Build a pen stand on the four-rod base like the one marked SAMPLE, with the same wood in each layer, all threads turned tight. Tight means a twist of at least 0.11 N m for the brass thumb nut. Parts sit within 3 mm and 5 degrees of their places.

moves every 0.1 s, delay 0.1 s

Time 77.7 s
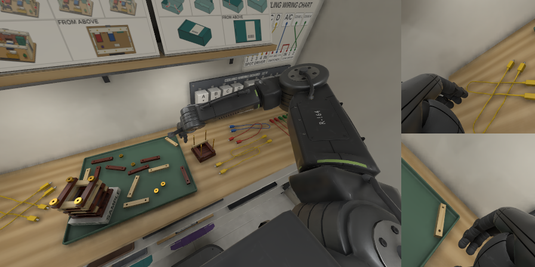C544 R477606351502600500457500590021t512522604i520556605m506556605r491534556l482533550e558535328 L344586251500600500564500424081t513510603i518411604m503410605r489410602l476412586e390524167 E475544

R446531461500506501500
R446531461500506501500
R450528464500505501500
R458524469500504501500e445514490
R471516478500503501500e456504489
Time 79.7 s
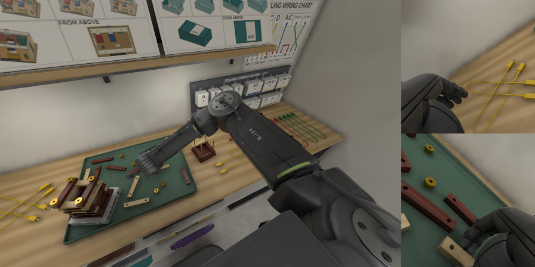C544 R446632330501600500467500594021t512522604i520556605m506556605r491534556l482533550e518551326 L344586251500600500564500424081t513510603i518411604m503410605r489410602l476412586e390523167 E475544

Rt500505500i500495500m500496500
Ri500495500
Rt500505500i500496500m500496500
Rt501503499i500498499m499499500
Rt501510496i499495498m499497498r500501498l501500499
Rt502517494i498492497m499493497r500500497l501500498
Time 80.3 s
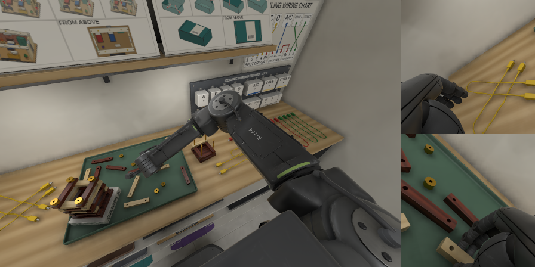C544 R446632330501600500467500594014t512526605i520552606m506553605r491534556l482533550e518551326 L344586251500600500564500424081t513510603i518411604m503410605r489410602l476412586e390523167 E475544

Rt502518493i498491497m500493497
Rt502517494m500492497r500500498l501500498
Ri499490497r500500498l501500498
Rr500500498
Rr500500498l500500498
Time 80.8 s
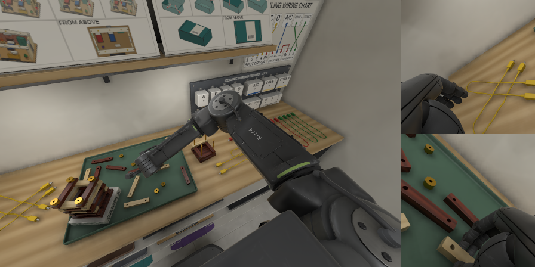C544 R446632330501600500467500594011t512528604i520552605m505552605r492534552l483533547e518551326 L344586251500600500564500424081t513510603i518411604m503410605r489410602l476412586e390523167 E475544

R502497500
R504486501500499500500r500500498l500500498e504489501
R509474502e510480503
R524464507500497501500e528471507
R539460511500496501500r500501498l500501499e545467509
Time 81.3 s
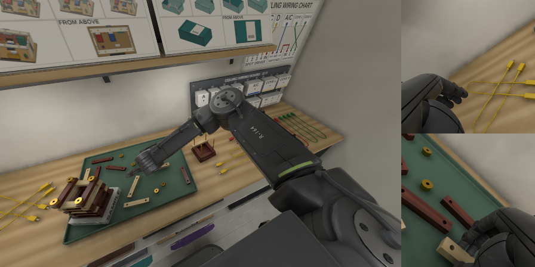C544 R447629330501600500466500594011t512528604i520551605m506552605r492533550l482533545e520548327 L344586251500600500564500424081t513510603i518411604m503410605r489410602l476412586e390523167 E475544

R551458515500495500500e559466508
R556458517500494500500e566467504
R557458517500494500500e571469499
R558458517499494500500e573474493
R559460517499494499500e574478487
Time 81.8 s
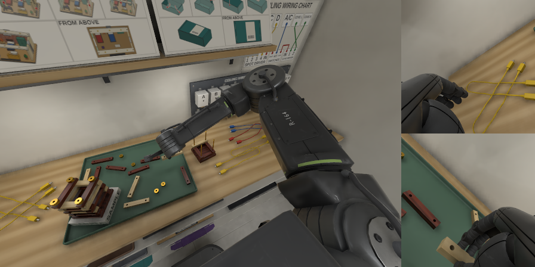C544 R466612336500600501460499592011t512528604i520551605m506552605r492534548l482534544e542535329 L344586251500600500564500423081t513510603i518411604m503410605r489410602l476412586e390524167 E475544

R561464518500494500500e575484481
R564474519500493500500e578499477
R565484519500493500500e577514474
R559492517499494500500e566522474
R548497514500495500500e553524476
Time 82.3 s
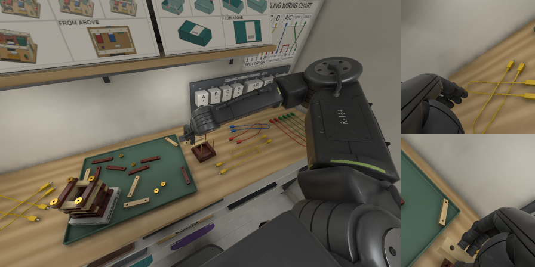C544 R490599344499600500451499587011t512528604i520551605m506552605r492534548l482534544e574531322 L344586251500600500564500423081t513510603i518411604m503410605r489410602l476412586e390524167 E475544

R531499509e531519484
hold
hold
R502499500500500499500
hold
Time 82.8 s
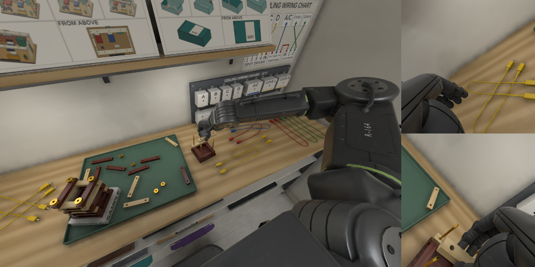C544 R502599348499600500448499585011t512528604i520551605m506552605r492534548l482534544e588537316 L344586251500600500564500424081t513510603i518411604m503410605r489410602l476412586e390524167 E475544

hold
hold
R502507499500503500500
R502514498500505500500
R502517498
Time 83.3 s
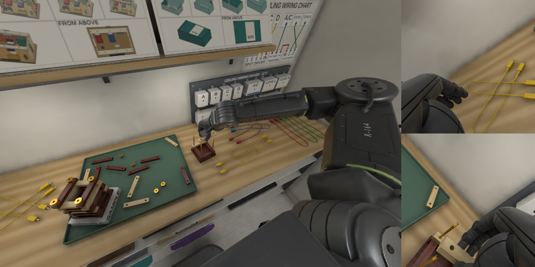C544 R503600348500600500449500586011t512528604i520551605m506552605r492534548l482534544e588537316 L344586251500600500564500424081t513510603i518411604m503410605r489410602l476412586e390524167 E475544

R501514498
R501511499
R501508499
R501506499
hold
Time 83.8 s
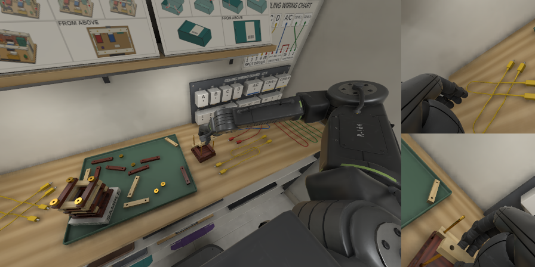C544 R503605348500600500451500587011t512528604i520551605m506552605r492534548l482534544e587540317 L344586251500600500564500424081t513510603i518411604m503410605r489410602l476412586e390524167 E475544

hold
hold
hold
R501505499
R501513499
R501523499
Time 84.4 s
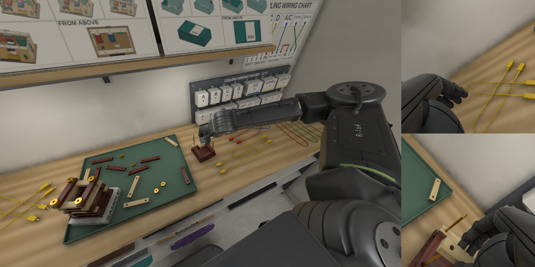C544 R503607348500600500451500587011t512528604i520551605m506552605r492534548l482534544e587540317 L344586251500600500564500424081t513510603i518411604m503410605r489410602l476412586e390524167 E475544

R501530500e492510506
R501534499e493513506
R501535499e493514506
R501531499e492512506
R501524499
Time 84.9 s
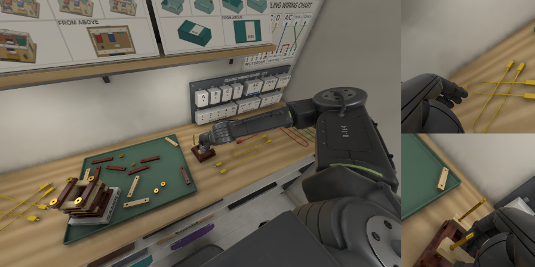C544 R503619348500600500451500587011t512528604i520551605m506552605r492534548l482534544e584544319 L344586251500600500564500424081t513510603i518411604m503410605r489410602l476412586e390524167 E475544

R501515499
hold
R501502499
hold
hold
Rt501509497i499495498m500496498
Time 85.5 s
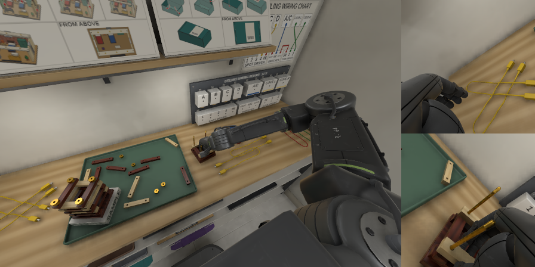C544 R503625348500600500451500587011t512528604i520551605m506552605r492534548l482534544e582548321 L344587251500600500564500424081t513510603i518411604m503410605r489410602l476412586e390524167 E475544

Rt499500500i500499500m500499500
Rt500499500i500501500m500501500
Rt500499500i500502500m500502500
Rt500499500i500503500m500503500
Rt500498500i500503500m500503500
Rt500498500
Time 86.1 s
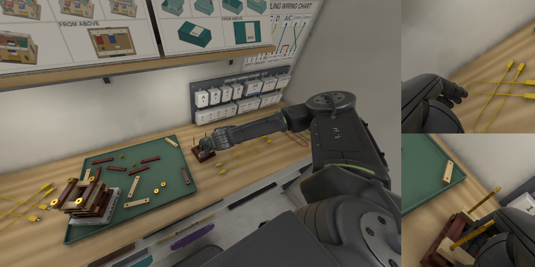C544 R503625348500600500451500587016t512525604i520553605m506554605r492534548l482534544e583548320 L344587251500600500564500424081t513510603i518411604m503410605r489410602l476412586e390524167 E475544

Rt500498500i500502500r500500502l500500501
Rt501498500r500501504l500500503
Rr500499505l500499502
Rr500500503l500499504
hold
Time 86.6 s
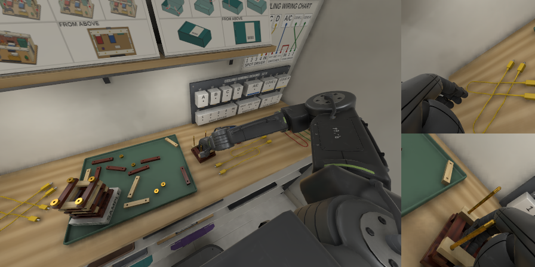C544 R503625348500600500451500587021t513523604i520556605m506556605r492534552l482533546e582548320 L344587251500600500564500424081t513510603i518411604m503410605r489410602l476412586e390524167 E475544

R501492500r500500502l500500503
R501478500e508499495
R501460500e512492492
R501445499r500500502l501500501e515484490
R493442498500501500500e503479496
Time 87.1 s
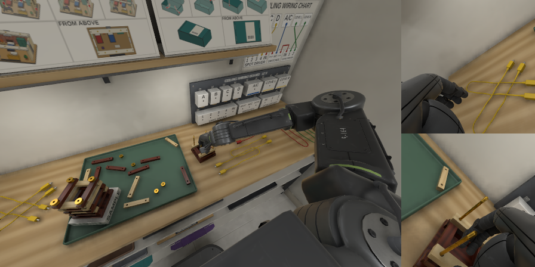C544 R503616348500600500451500587021t513522604i520556605m506556605r492534554l482533549e585546319 L344586251500600500564500423081t513510603i518411604m503410605r489410602l476412586e390524167 E475544

R479450497500502500500e486478506
R462469497500503500500e463482518
R447492496500504500500e445488526
R438510495500505500500e432498529
R433520494500506500500e423501526
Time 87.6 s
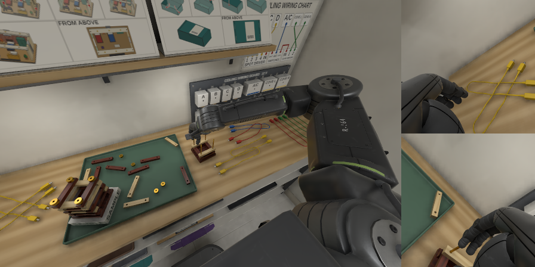C544 R490602347500600500455500589021t513522604i520556605m506556605r492534556l482533550e577538322 L344586251500600500564500424081t513510603i518411604m503410605r489410602l476412586e390524167 E475544

R432524494500506501500e421506520
R432525494500506501500e420509513
R432525494501506501500e421514506
R432525494501506501500
R432526494501505501500
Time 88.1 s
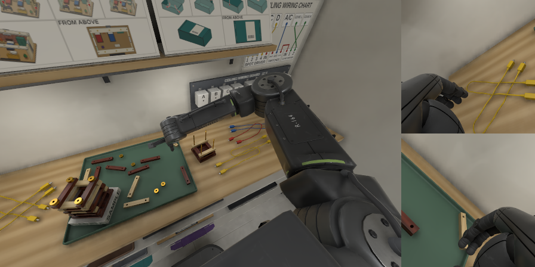C544 R462612345501600500463501593021t513522604i520556605m506556605r492534556l482533550e545540330 L344586251500600500564500424081t513510603i518411604m503410605r489410602l476412586e390523167 E475544

R433526494501505501500
R438524494501505501500e433524484
R448520495501505501500
R462514496
hold
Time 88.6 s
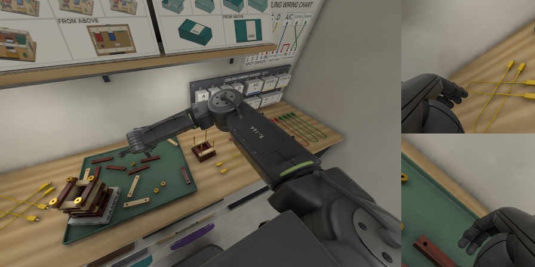C544 R437621343501600500469501595021t513522604i520556605m506556605r492534556l482533550e517549326 L344585251500600500564500424081t513510603i518411604m503410605r489410602l476412586e391523167 E475544

R492503499
hold
hold
hold
R501510500
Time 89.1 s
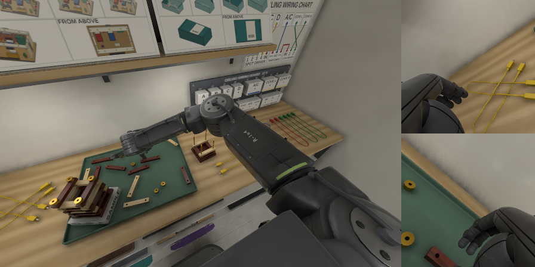C544 R433622343500600500470500595021t513522604i520556605m506556605r492534556l482533550e512552323 L344585251500600500564500424081t513510603i518411604m503410605r489410602l476412586e390523167 E475544

R501520500
R501525500
R501523500
R502516499
R502508499500501500500
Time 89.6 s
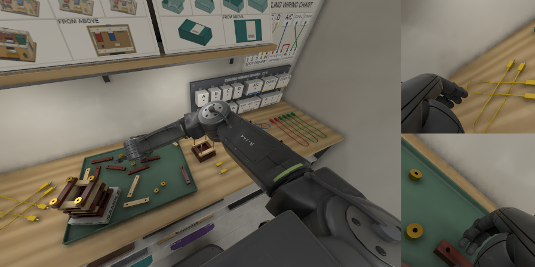C544 R433630343500600500470500595021t513522604i520556605m506556605r492534556l482533550e511556323 L344585251500600500564500424081t513510603i518411604m503410605r489410602l476412586e391523167 E475544

hold
hold
hold
Rt500502500i500497500m500498500
Rt500504500i500495500m500496500
Ri500495500
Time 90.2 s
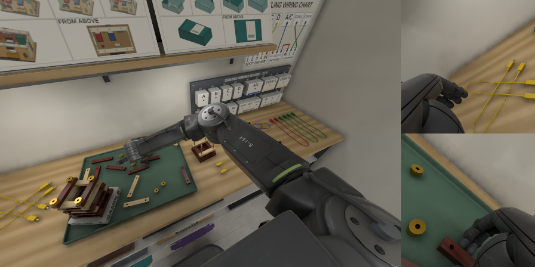C544 R433632343501600500471500596019t513523604i520555605m506555605r492534556l482533550e510558322 L344585251500600500564500424081t513510603i518411604m503410605r489410602l476412586e391523167 E475544

Rt500504500i499496500m500496500
Rt500501501m500497501
Rt500506498i499496498m499498499r500500499
Rt501513495i499493497m499495497r500500497l500500498
Rt502519493i499491497m499493496
hold
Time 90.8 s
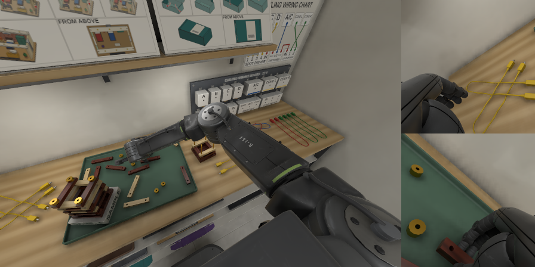C544 R433632343501600500471500596012t513526604i520551605m505552605r492534555l482533550e510558322 L344585251500600500564500424081t513510603i518411604m503410605r489410602l476412586e391523167 E475544

Ri498491497m500492497r500500498l501500498
Ri498490497r500500498
Rr500500498l501500498
R501497500500499500500r500500498l500500498
R503487500500498500500e503489502
